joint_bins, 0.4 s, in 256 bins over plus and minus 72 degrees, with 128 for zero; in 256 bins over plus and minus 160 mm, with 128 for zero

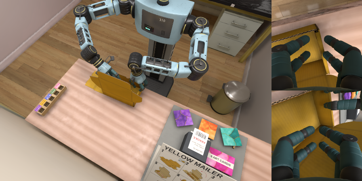R joints 81 54 -85 101 120 -50 -41, 503 -70 111, 9 76 -64, 23 61 76, 7, tips 19 -11 129, 19 12 130, -19 12 130, -19 -8 129. L joints 84 22 -82 95 83 -103 -30, 454 59 85, -1 12 -99, 22 97 12, 26, tips 19 21 131, 19 -21 131, -19 -22 131, -19 21 131. Torso joints 646. Base. Camera 888 258 911, -42 -22 -88, -46 89 0

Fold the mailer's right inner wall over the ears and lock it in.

134 147 124 125 136 108 153 109 128 122 128 128 129 128 128 130 128 128 126 128 128 125 131 132 130 132 61 63 128 128 128 128 128 128 128 128 128 128 128 128 129 128 128 128
